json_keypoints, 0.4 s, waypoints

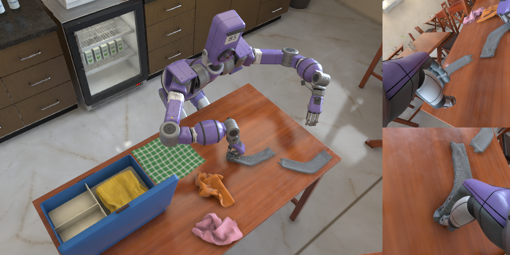R 458 -136 21, -27 -26 -93, 67 64 -38, 0, tips 14 37 125, 21 51 126, 4 52 126, -13 49 122. L 589 275 132, 11 -14 -98, -63 75 -18, 34, tips 15 -22 125, 21 -71 126, 4 -71 125, -13 -72 122. Base. Camera 1142 -976 1486, -50 41 -77, 61 80 3
{"right": {"points": [490.7, -104.7, 132.1, 451.6, -142.5, 24.7, 464.9, -129.7, 17.2], "thumb": [14.4, 37.1, 125.2], "index": [20.7, 51.0, 125.6], "middle": [3.7, 52.2, 126.1], "ring": [-12.7, 48.9, 121.6]}, "left": {"points": [575.5, 291.1, 250.6, 571.8, 295.3, 127.7, 605.9, 254.6, 137.2], "thumb": [14.7, -22.1, 124.7], "index": [21.0, -70.8, 125.6], "middle": [4.1, -71.2, 125.4], "ring": [-12.6, -71.7, 121.5]}, "base": [0.0, 0.0, 0.000]}

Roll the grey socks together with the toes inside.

{"right": {"points": [490.5, -104.9, 132.1, 442.5, -151.4, 29.7, 474.1, -121.0, 12.0], "thumb": [14.9, 26.1, 124.1], "index": [21.0, 68.1, 125.4], "middle": [3.8, 68.0, 125.0], "ring": [-12.7, 67.0, 121.8]}, "left": {"points": [575.5, 291.2, 250.6, 571.7, 295.3, 127.7, 605.9, 254.5, 137.1], "thumb": [14.7, -21.4, 124.3], "middle": [3.9, -71.6, 125.7], "ring": [-12.6, -71.8, 121.5]}}
